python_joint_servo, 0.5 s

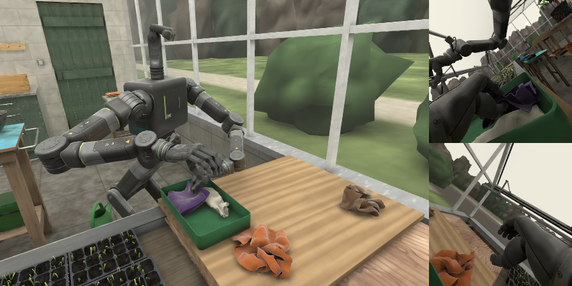R joints -29 72 29 127 12 -31 64, 478 -410 1030, 70 -1 -71, 71 -2 70, 50, tips 15 14 124, 21 79 125, 4 79 126, -12 80 122, -27 81 109. L joints 61 1 -90 66 -33 53 82, 300 -225 831, -37 -56 -74, 40 62 -67, 2, tips 16 -34 124, 22 -52 126, 4 -51 126, -13 -50 122, -28 -87 110. Torso joints 282. Base. Camera 779 -998 1379, -41 84 -36, 90 43 -4
right.servo_j([-0.513, 1.250, 0.508, 2.216, 0.203, -0.546, 1.122])
right.gripper.move(0.050)
right.move_thumb(0.015, 0.014, 0.124)
right.move_index(0.021, 0.079, 0.125)
right.move_middle(0.004, 0.079, 0.126)
right.move_ring(-0.012, 0.080, 0.122)
right.move_little(-0.027, 0.081, 0.109)
left.servo_j([1.056, 0.016, -1.571, 1.147, -0.585, 0.932, 1.423])
left.gripper.move(0.002)
left.move_thumb(0.016, -0.034, 0.124)
left.move_index(0.022, -0.052, 0.126)
left.move_middle(0.004, -0.051, 0.126)
left.move_ring(-0.013, -0.050, 0.122)
left.move_little(-0.028, -0.087, 0.110)
torso.move(0.282)
base.move(0.000, 0.000, 0.000)

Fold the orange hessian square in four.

left.servo_j([1.061, 0.012, -1.573, 1.158, -0.586, 0.920, 1.433])
left.gripper.move(0.031)
left.move_thumb(0.015, -0.024, 0.124)
left.move_index(0.021, -0.071, 0.126)
left.move_middle(0.004, -0.069, 0.125)
left.move_ring(-0.012, -0.070, 0.122)
left.move_little(-0.027, -0.072, 0.109)
